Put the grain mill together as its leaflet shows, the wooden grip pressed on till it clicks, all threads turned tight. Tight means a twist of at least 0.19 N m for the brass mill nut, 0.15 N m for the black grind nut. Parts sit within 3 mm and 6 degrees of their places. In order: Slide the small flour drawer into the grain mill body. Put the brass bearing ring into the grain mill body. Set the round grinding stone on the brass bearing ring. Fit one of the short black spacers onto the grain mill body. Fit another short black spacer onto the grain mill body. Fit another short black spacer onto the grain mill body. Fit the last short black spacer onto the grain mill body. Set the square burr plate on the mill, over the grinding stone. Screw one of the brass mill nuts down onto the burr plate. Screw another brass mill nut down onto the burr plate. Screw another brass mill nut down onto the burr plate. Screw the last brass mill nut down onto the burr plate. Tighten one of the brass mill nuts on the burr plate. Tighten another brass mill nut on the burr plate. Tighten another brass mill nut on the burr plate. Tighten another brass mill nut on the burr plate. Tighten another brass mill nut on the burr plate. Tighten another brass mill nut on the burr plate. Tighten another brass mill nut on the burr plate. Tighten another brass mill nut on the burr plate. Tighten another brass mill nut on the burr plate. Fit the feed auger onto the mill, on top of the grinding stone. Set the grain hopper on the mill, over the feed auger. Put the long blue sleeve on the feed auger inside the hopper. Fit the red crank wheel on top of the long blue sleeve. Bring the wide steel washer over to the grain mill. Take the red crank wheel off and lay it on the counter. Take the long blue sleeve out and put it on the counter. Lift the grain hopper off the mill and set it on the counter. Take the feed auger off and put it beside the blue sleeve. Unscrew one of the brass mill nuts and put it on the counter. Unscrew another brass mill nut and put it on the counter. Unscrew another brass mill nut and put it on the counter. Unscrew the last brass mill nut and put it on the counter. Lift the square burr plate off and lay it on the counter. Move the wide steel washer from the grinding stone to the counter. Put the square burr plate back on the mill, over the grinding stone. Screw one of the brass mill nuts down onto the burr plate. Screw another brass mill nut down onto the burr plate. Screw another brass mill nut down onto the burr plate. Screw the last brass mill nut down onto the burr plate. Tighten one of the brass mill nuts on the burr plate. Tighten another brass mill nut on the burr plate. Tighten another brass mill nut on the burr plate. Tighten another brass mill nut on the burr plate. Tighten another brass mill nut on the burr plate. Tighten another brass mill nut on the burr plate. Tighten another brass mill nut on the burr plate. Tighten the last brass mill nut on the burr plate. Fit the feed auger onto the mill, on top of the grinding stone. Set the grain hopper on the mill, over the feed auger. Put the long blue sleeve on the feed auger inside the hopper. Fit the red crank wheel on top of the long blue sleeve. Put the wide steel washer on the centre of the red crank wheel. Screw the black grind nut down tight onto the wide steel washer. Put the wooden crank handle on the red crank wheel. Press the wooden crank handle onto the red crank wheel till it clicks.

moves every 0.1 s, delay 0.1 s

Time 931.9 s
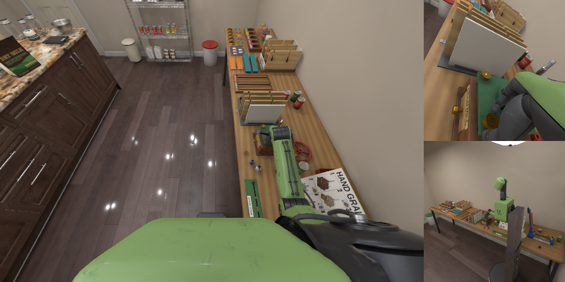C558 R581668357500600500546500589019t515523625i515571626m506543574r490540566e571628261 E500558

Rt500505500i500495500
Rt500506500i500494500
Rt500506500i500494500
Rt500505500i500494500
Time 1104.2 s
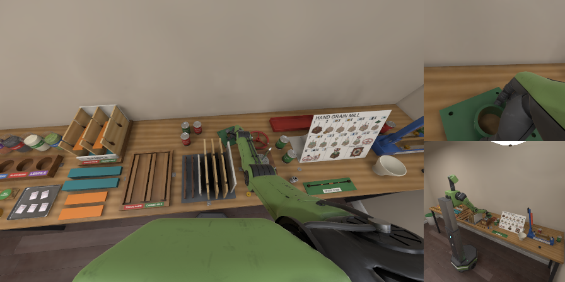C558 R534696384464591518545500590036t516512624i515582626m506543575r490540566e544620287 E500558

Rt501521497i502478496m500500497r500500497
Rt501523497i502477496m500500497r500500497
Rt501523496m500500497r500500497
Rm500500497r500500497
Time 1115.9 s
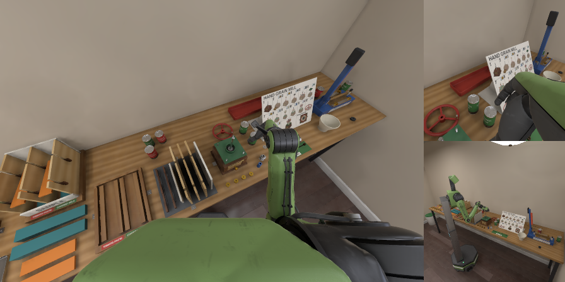C558 R550627338467590528563499577046t515505624i515588626m506544574r490540566e560633251 E500558

R503528500497493493500t500512500i500489500
R505540498496490491500t500511500i500489500
R506545495495489490500t500499500i500499500
R506547492495489490500t501512498i502487498m500500499r500500499
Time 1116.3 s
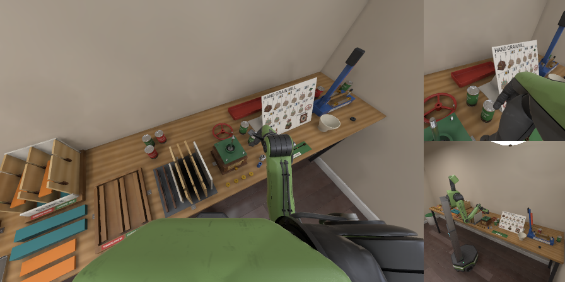C558 R552640337474594520555497584029t515516624i515578626m506544574r490540566e560634246 E500558

R506547490496489491500t500501500i500496500m500499500r500499500
R506547487496489491500t500503500i500497500m500500501r500499500
R506546485496489491500t500509499i500490499m500500499r500500499
R506544483496489491500t502526493i503474492m500500497r500500497
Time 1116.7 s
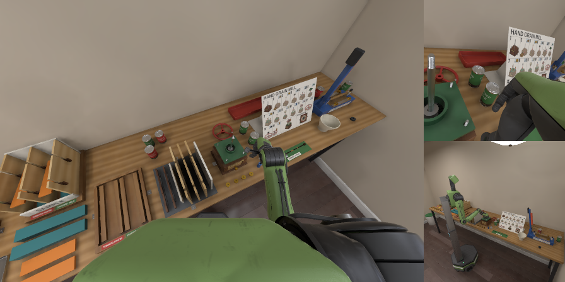C558 R555660332485598510540497592024t515519624i515573625m506543574r490540566e561634235 E500558

R506543481496489492500t500499500i500503500m500501500r500501500
R506540479496490493500m500500502
R506537478496491493500i498517504m500500502r500500502
R505530481497492494500
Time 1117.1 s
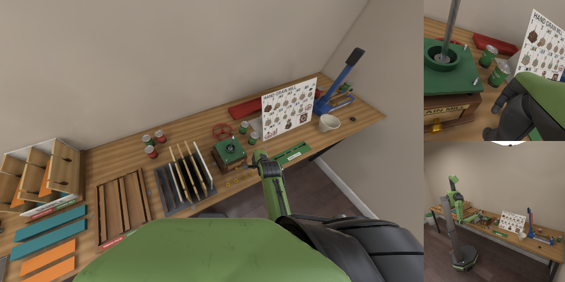C558 R558679323496600502523499597021t515522624i515572625m506543574r490540566e562633224 E500558

R504522486498494496500
R502512492
hold
hold
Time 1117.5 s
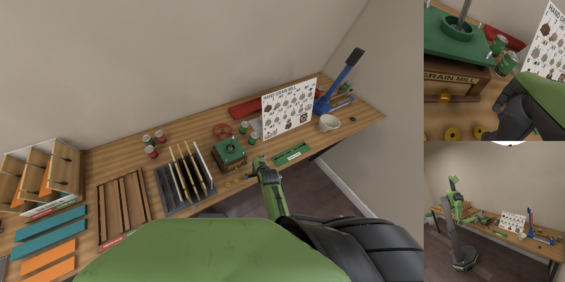C558 R559686319500600500518500598023t515520624i515573626m506543574r490540566e562633221 E500558

hold
hold
R500515500500499500500
R500529499
R500531498500499500500
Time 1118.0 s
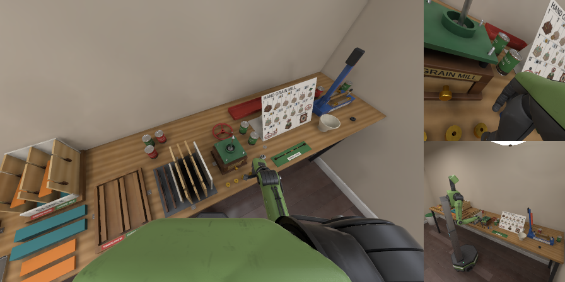C558 R559690319500600500517500598023t515520624i515573626m506543574r490540566e562633221 E500558

R500523499500499500500
R500513500
R500505500
hold
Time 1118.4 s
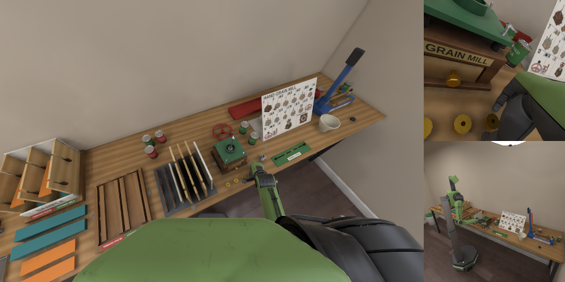C558 R559698318500600500516500599023t515520624i515573626m506543574r490540566e560633222 E500558

hold
Rt500505500i500494500
hold
Ri500494500
Rt500503501i500494500
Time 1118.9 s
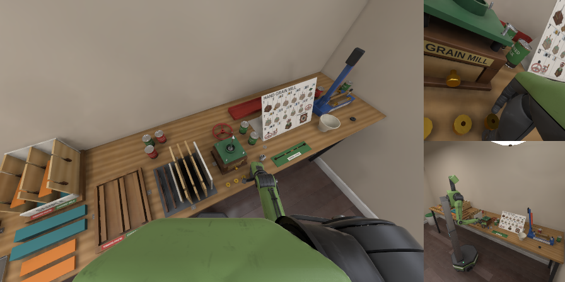C558 R559698318500600500516500599017t515524624i515568626m506543574r490540566e560633222 E500558

Rt500503501i500494500
Rt499504500i500494500
Rt500506500i501493500
Rt500504499i501496499
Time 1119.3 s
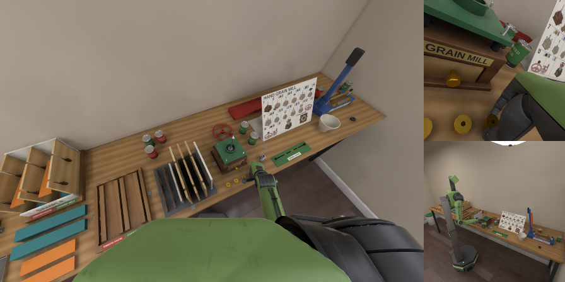C558 R559698318500600500516500599012t515526625i515563626m506543574r490540566e560633222 E500558

Rt501508498i501492497m500500498r500500499
Rt502513496i502488495m500500497r500500497
R500500500m500500497
Rm500500497r500500497
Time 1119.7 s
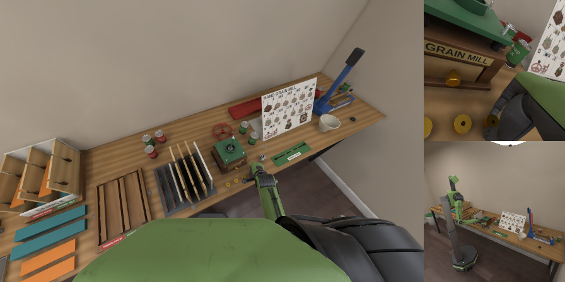C558 R559698318500600500516500599010t515528625i516562625m506544572r490540564e560633222 E500558

Ri501489497m500500497r500500497
Rt502510497i501491497m500500497
Rt501507499i500494499m500500497r500500497
R500493500t501505499i501495499m500500497r500501498
